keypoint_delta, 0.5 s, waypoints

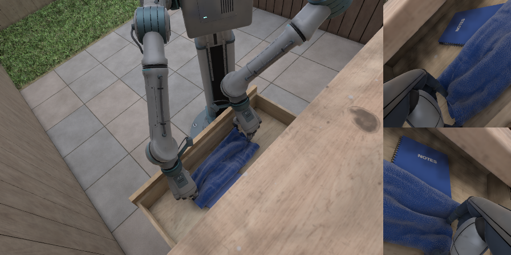R -143 770 273, -13 97 21, 50 24 -83, 30, tips 15 14 122, 15 83 122, 6 36 86, -9 31 76, -18 32 67. L 64 770 473, -14 97 18, -58 -23 78, 30, tips 15 -14 122, 15 -81 122, 6 -36 86, -8 -30 76, -18 -31 66. Camera 799, -14 82 56, 99 17 0

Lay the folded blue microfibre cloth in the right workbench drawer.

R501501498498499504502501497t500500500i499504500m500500500r500500501l500501504 L503501497498499505503501498t500499500i500494500m500500501r500499502l500499504
